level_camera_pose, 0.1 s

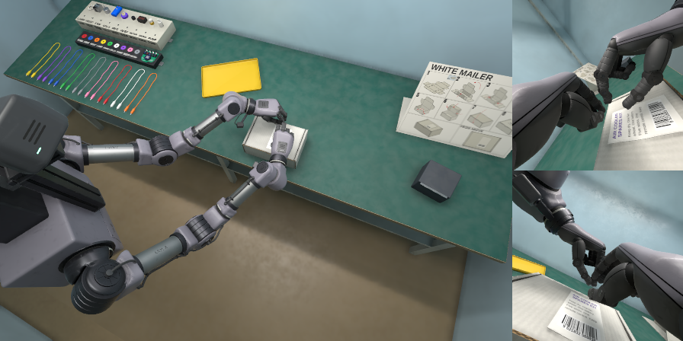R -3 971 568, 7 62 78, 24 -77 59, 18, tips 15 30 124, 22 63 125, 5 63 125, -11 40 66, -27 37 60. L 7 978 615, 50 87 -4, -86 50 7, 0, tips 15 -44 122, 21 -53 126, 5 -49 124, -11 -41 61, -27 -38 55. Base. Camera 1109, -9 92 38, 99 10 0
R499743392507562578524423559018t500500500i500500500m500500500r500500500l500500500 L502744404550587496414550507000t500500500i500500500m500500500r500500500l500500500 B500500500

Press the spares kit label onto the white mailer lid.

Ri500501500m500500499 L502745404t499501501i500502499m500499500
